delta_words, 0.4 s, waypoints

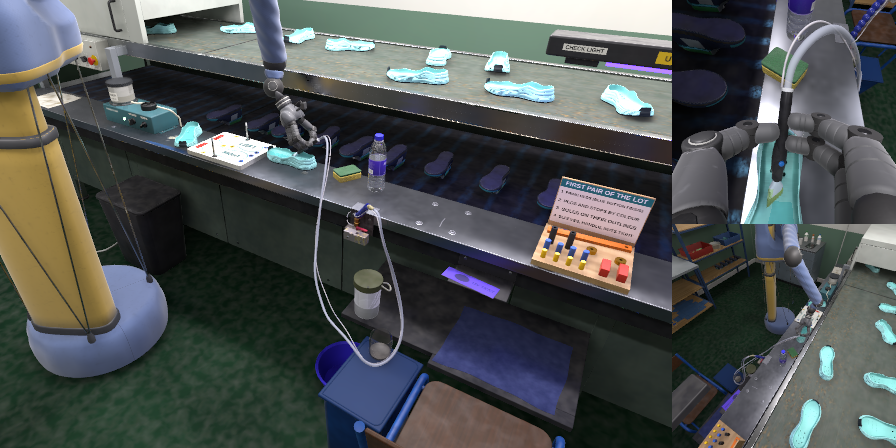R -93 719 1640, 54 78 -33, -50 -2 -87, 6, tips 0 -16 159, 15 13 159, -15 12 160. Base. Camera 1562, 0 55 83, 100 -1 0

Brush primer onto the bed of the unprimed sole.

R left 3 down 3 away 2 tipaway 0 close 6t500518488i500484490m500487493 B500500500
